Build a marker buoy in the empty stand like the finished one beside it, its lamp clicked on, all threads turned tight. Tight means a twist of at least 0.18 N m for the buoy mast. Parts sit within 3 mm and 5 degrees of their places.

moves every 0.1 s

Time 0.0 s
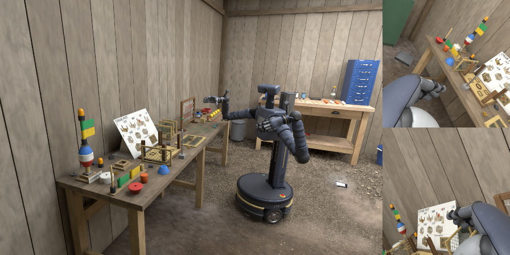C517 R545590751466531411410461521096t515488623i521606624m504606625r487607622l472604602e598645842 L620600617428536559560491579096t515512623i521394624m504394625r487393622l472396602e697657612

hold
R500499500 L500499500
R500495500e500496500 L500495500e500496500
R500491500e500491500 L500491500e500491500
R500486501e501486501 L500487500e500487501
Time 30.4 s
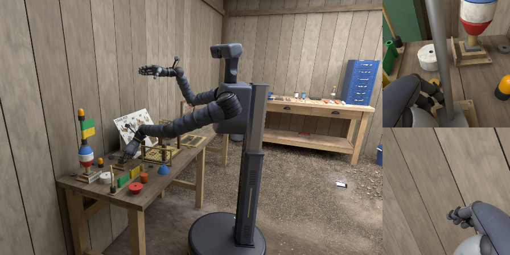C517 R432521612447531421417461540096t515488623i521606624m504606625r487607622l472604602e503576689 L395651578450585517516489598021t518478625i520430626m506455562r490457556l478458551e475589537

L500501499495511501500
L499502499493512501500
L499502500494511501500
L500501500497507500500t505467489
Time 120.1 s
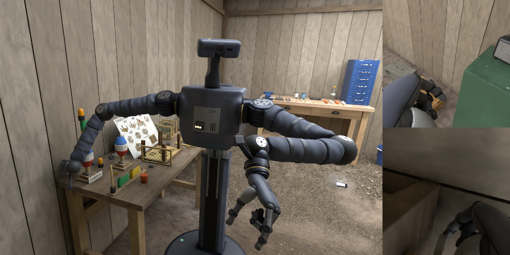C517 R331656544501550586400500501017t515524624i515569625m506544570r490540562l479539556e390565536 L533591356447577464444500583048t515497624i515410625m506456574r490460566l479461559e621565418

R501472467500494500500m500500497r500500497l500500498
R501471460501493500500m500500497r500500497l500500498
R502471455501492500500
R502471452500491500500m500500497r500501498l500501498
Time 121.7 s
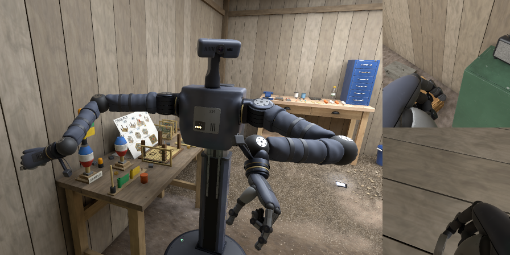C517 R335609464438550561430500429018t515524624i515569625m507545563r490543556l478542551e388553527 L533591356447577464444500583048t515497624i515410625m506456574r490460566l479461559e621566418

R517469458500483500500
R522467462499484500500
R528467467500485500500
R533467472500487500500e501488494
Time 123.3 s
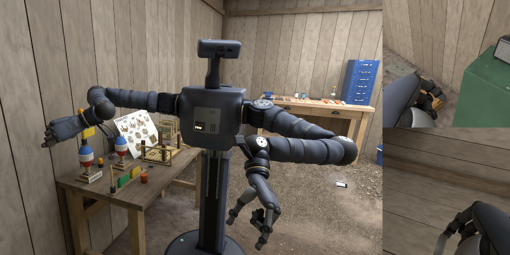C517 R377572437417550524472500404018t515524624i515569625m507545563r490543556l478542551e389543520 L533592356447577464444500583048t515497624i515410625m506456574r490460566l479461559e621566418

R500500500
B499500500
B493500500
B481500500
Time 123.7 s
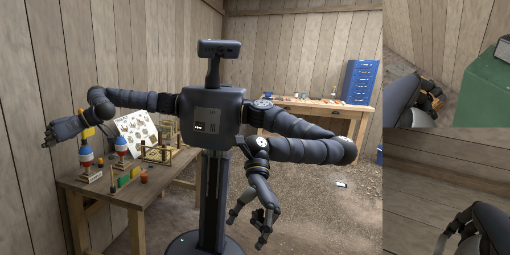C517 R377573437417550524472500404018t515524624i515569625m507545563r490543556l478542551e389543521 L533592356447577464444500583048t515497624i515410625m506456574r490460566l479461559e621566419

B467500500
B455500500
B445500500
B439500499
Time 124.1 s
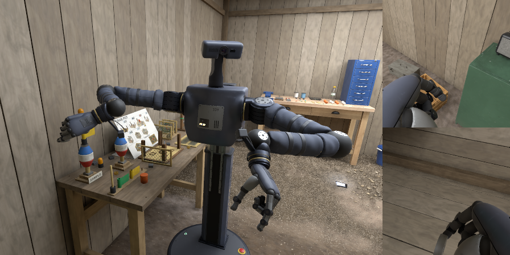C517 R384572454417550524472500404018t515524624i515569625m507545563r490543556l478542551e395543538 L539592373447577464444500583048t515497624i515410625m506456574r490460566l479461559e627566435

B437500499
B438500499
B443500500
B450500500
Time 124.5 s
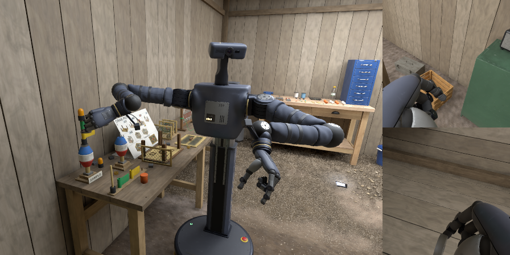C517 R393572480417550524472500404018t515524624i515569625m507545563r490543556l478542551e405543563 L549591398447576464444500583048t515497624i515410625m506456574r490460566l479461559e637566460

B460500500
B472500499
B486500499
B497500497
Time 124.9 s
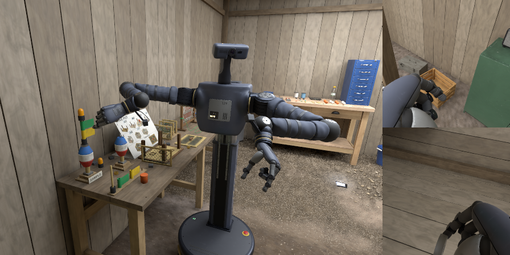C517 R398572492417550524472499404018t515524624i515569625m507545563r490543556l478542551e410543575 L553591411447576464444500583048t515497624i515410625m506456574r490460566l479461559e641566472

B501500490
B501500480
R499499502 L499499501 B500500470
B500500461
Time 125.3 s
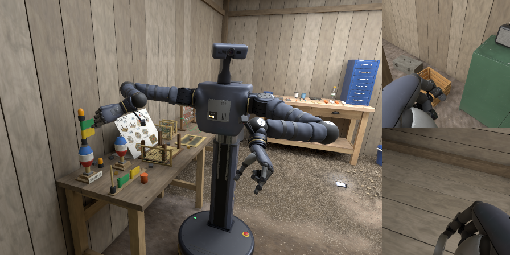C517 R393572498418550529467500406018t515524624i515569625m507545563r490543556l478542551e410543582 L545592409445577467448500586048t515497624i515410625m506456574r490460566l479461559e636566467

R499500503 B500500452
L498500500 B500500445
B500500439
R500500501 B500500433
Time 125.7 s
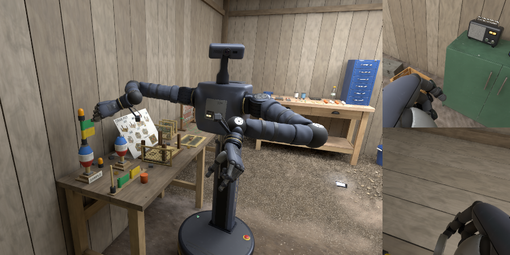C517 R383573525424550541453500412018t515524624i515569625m507545563r490543556l478542551e412543604 L518592413440577476463500593048t515497624i515410625m506456574r490460566l479461559e617566454

B500500427
R500499502 B500500423
L499500501 B500500420
B500500418
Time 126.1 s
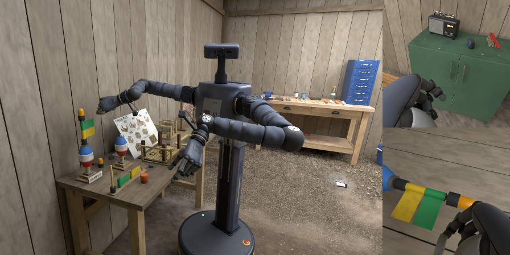C517 R376572564435550557434500425018t515524624i515569625m507545563r490543556l478542551e422543635 L482591424436577490484500599048t515497624i515410625m506456574r490460566l479461559e588566443

B500500417
B500500418
B500500419
B500500421
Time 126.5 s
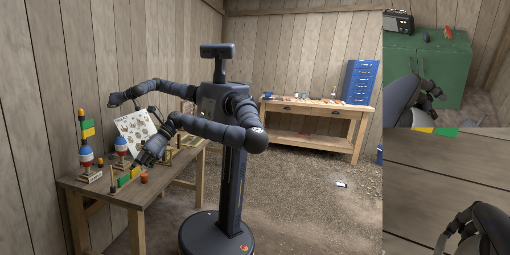C517 R378572607451550571418500443018t515524624i515569625m507545563r490543556l478542551e440543664 L447592445436577506509500600048t515497624i515410625m506456574r490460566l479461559e554566437

B500500424
B500500429
B500500435
L501499499 B500500442
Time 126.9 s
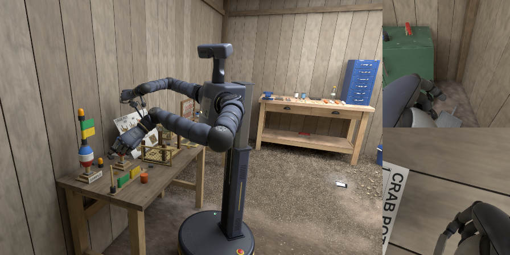C517 R389572643467550580408500462018t515524624i515569625m507545563r490543556l478542551e462543685 L422592471439577519530500595048t515497624i515410625m506456574r490460566l479461559e524566440

B500500449
B500500456
R500499498 L501500499 B500500465
B500500474
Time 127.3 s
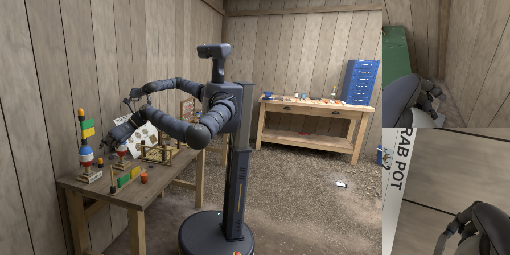C517 R399572664478550584403500475018t515524624i515569625m507545563r490543556l478542551e477543696 L409591489442577527542500591048t515497624i515410625m506456574r490460566l479461559e506566444

B500500484
R499500498 L501500498 B500500493
hold
R500500499
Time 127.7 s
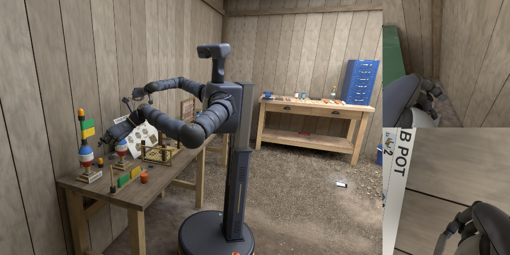C517 R401572668481550584403500478018t515524624i515569625m507545563r490543556l478542551e480543698 L406591493443577529545500589048t515497624i515410625m506456574r490460566l479461559e503566446

hold
L500500500
hold
hold
